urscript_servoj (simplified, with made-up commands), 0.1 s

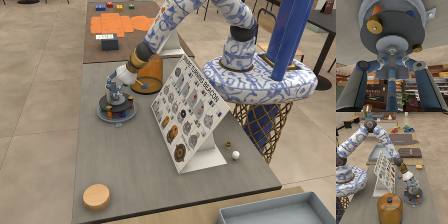R joints -35 48 -32 109 -26 0 9, 627 11 115, 53 -25 -81, 74 61 29, 19, tips 0 -18 147, 15 9 147, -15 9 146. Torso joints 582. Base. Camera 633 984 722, -20 -77 -60, -97 22 4
servoj([-0.6072, 0.8316, -0.5589, 1.9023, -0.4559, 0.0087, 0.1587])
rq_move(221)
set_thumb([0.000, -0.018, 0.147])
set_index([0.015, 0.009, 0.147])
set_middle([-0.015, 0.009, 0.146])
set_torso([0.582])
set_base([0.000, 0.000, 0.0000])

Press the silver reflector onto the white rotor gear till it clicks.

servoj([-0.6108, 0.8376, -0.5623, 1.8995, -0.4534, 0.0098, 0.1603])
